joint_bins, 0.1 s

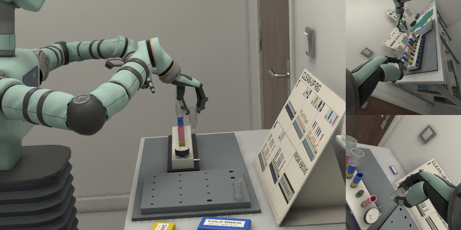R joints 76 52 -45 102 87 -96 72, 576 -123 178, 7 1 -100, 95 30 7, 18, tips 13 23 104, 20 54 105, 6 54 105. L joints 9 89 4 122 122 -53 -8, 429 287 145, 16 -20 -97, -62 74 -26, 0, tips 28 -65 80, 24 -92 102, 5 -34 53. Torso joints 238. Base. Camera 549 -1659 576, -2 97 -26, 100 0 -7

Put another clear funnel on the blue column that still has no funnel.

135 122 123 130 130 121 140 9 128 128 128 128 128 128 128 128 128 128 128 128 128 128 128 128 0 128 128 128 128 128 128 128 128 128 128 128 128 128
